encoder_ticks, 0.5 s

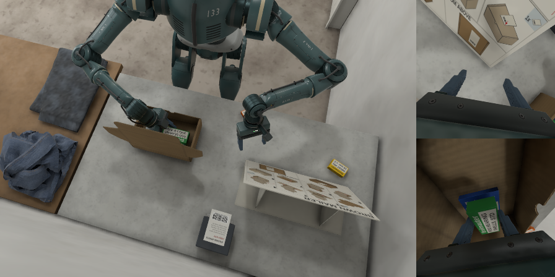R joints 65 36 -77 99 84 -66 149, 455 -43 862, 1 48 -88, -100 3 1, 52. L joints 66 62 -70 120 60 -91 84, 445 288 919, 29 15 -94, 48 -88 1, 83. Torso joints 382. Base. Camera 809 218 1951, -32 -9 -94, -23 97 -2
2784,2456,1170,3171,3004,1302,3749,52,2798,2755,1249,3418,2736,1008,3000,83,382,0,0,2048

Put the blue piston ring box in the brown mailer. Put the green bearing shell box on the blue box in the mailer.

2760,2451,1163,3155,2991,1322,3727,66,2752,2928,1292,3328,2786,1096,2919,77,383,0,0,2048
